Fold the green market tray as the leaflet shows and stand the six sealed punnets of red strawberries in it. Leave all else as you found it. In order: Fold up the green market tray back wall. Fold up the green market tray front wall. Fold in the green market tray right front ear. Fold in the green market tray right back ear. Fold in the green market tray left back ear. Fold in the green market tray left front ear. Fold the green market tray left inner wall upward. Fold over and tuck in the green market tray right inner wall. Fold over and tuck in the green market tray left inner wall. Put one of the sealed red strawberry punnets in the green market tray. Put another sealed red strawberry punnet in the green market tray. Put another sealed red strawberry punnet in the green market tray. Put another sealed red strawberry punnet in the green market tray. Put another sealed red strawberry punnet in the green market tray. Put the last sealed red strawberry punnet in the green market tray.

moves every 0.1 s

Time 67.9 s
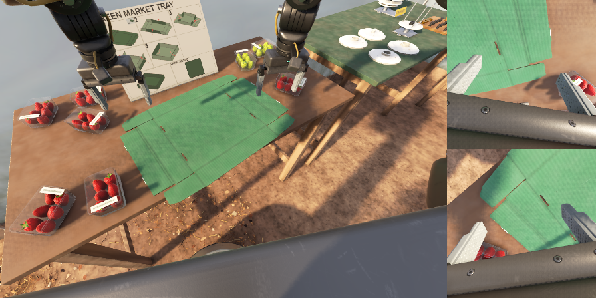C555 R543594371500600500402500481110e587509330 L432589348500600500402500481110e398507298

hold
R500498500 L500498500
R500493500e500494500 L500493500e500493500
R500487500e500487500 L500487500e500486500
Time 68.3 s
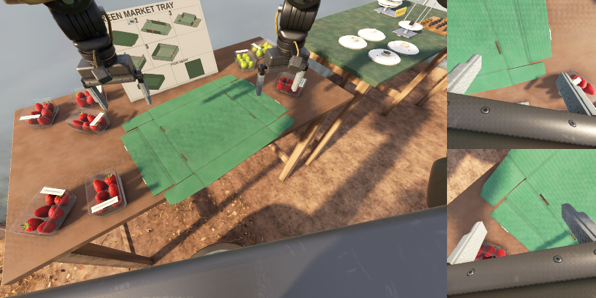C555 R543593371500600500402500481110e587510329 L432588348500600500402500481110e398507297

R500481499e500481500 L500481499e500481500
R500476499e500478499 L500476499e500478499
R500474499e500476499 L500473499e500477499
R500475500e500476499 L500474500e501477499
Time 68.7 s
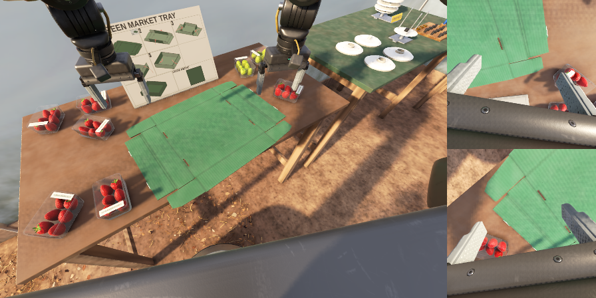C555 R543592371500600500402500481110e587510329 L432587348500600500402500481110e398507297

R500479500e500479500 L500480500e500479500
R500480500e500480501 L500481500e500480500
R500479500e500479500 L500480500e500480500
R500480500e500480500 L500480500e500480500
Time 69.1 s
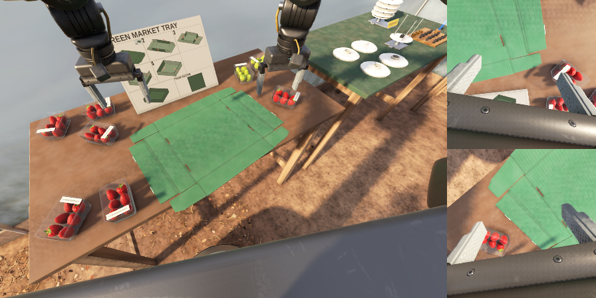C555 R543592371500600500402500481110e587509329 L432587348500600500402500481110e398507297

R500480500e500480500 L500480500e500480500
R500480500e500480500 L500480500e500480500
R500480500e500480500 L500480500e500480500
R500480500e500480500 L500480500e500480500
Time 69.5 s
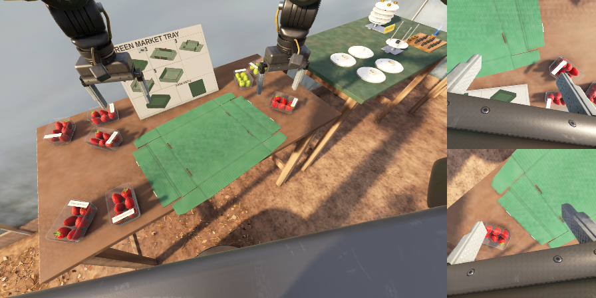C555 R543592371500600500402500481110e587509329 L432587348500600500402500481110e398507297

R500480500e500480500 L500480500e500480500
R500480499e500480500 L500480499e500480500
R500481499e500480500 L500481499e500481500
R500483500e501482501 L500483500e499482501
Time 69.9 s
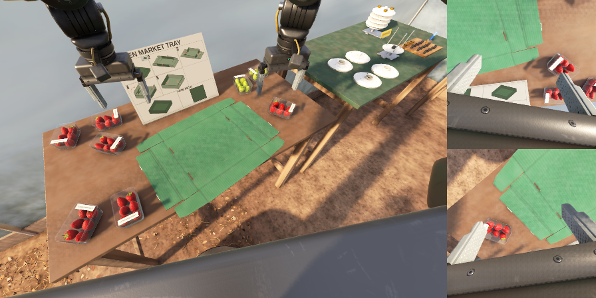C555 R543592371500600500402500481110e587509329 L432587348500600500402500481110e398507297

R500488500e501486502 L500488500e499486502
hold
hold
hold
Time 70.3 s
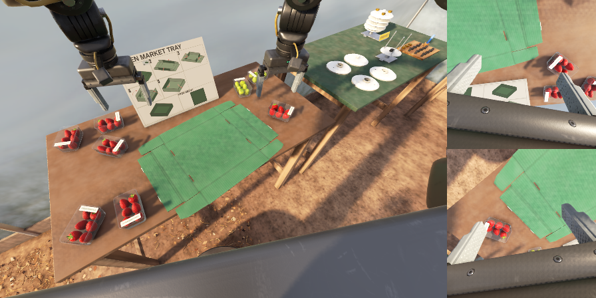C555 R543594371500600500402500481110e587509330 L432589348500600500402500481110e398507298

hold
hold
B501500500
B509500503
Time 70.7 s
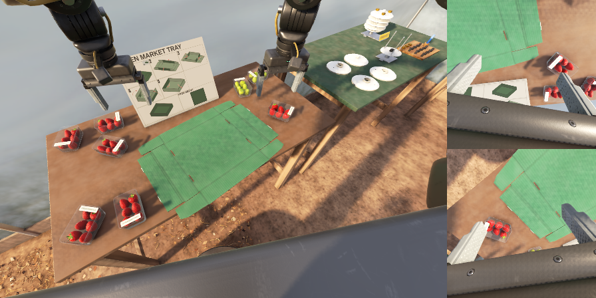C555 R543594371500600500402500481110e587509330 L432589348500600500402500481110e398507298

B523500507
B537500512
B546501515
B548501515
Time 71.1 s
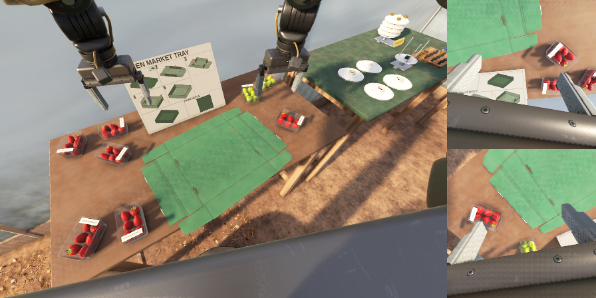C555 R543594371500600500402500481110e588509326 L432589348500600500402500481110e399507296

B541500511
B527500507
B512500505
hold
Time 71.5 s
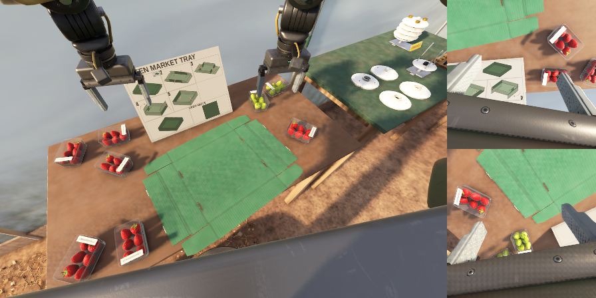C556 R544595368500600499402500481110e589509323 L432590345500600499402500481110e398506291

hold
hold
hold
hold
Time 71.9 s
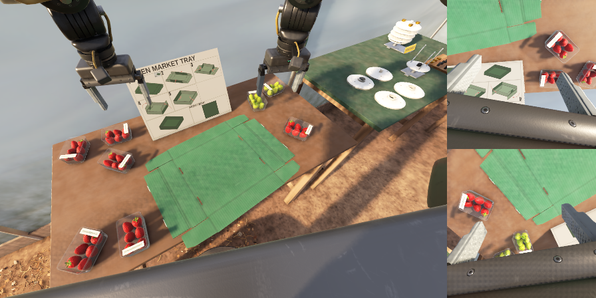C555 R543592371500600501402500481110e587509333 L432587348500600501402500481110e397507301

hold
hold
hold
hold
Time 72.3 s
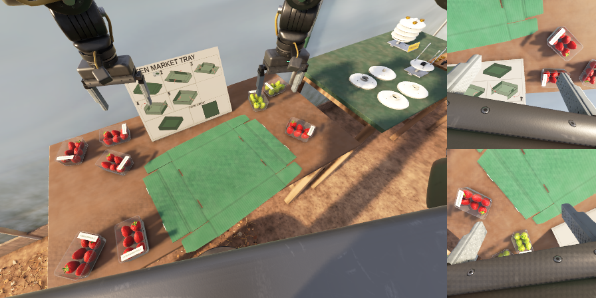C555 R543594370500600500402500481110e587509328 L432589348500600499402500481110e398507297

hold
R494507485500488500500 L507508503500507500500
R487518474500476500500 L514520512499514499500
R484522466500470500500 L520526514499518499500
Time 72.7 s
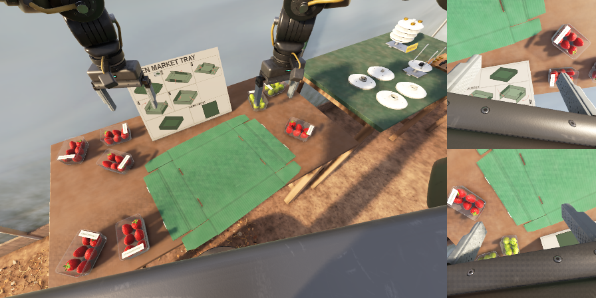C555 R540598363500600500408500460110e589510329 L436594350501600499400501494110e401509300

R483521460500468500496 L522526512500520499496
R482519456500467500500e495502502 L524525509500522499500
R481519456500466500500e491501503 L524526510500523499495
R482520458500466500500 L524528512501523499500
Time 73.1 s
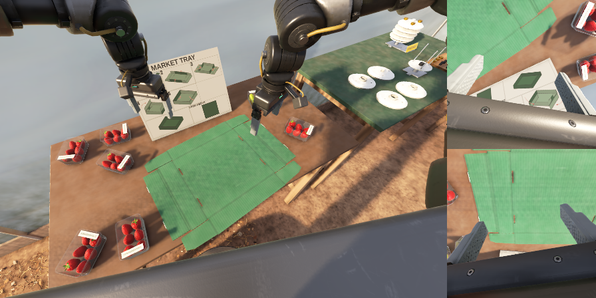C555 R532606346500600501438501422106e587511331 L445605356502600498404502526105e409515307

R483522460500467500500 L523528514501523499500
R482522460499467500500 L524528514500523499500
R482521459499467500497 L524528512500523499497
R482521458500467500500e469508509 L524528511500522499500e530517509
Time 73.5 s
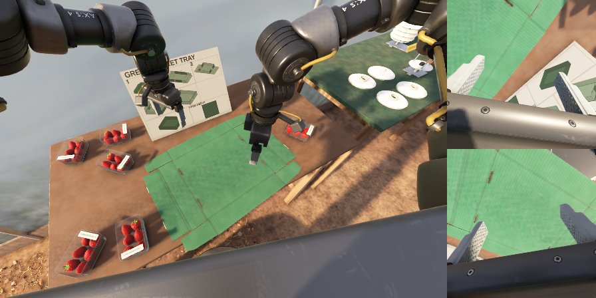C555 R525616328500600501482501402104e579515333 L455617360502600497418504557102e420523312

R482520458500467500496 L522529511500521499500
R482521458500467500500 L520531510500519499500e528526509
R482522459500468500500 L517532509500517499500e522532508
R482528460500468500500 L514534508501513499500e517533506
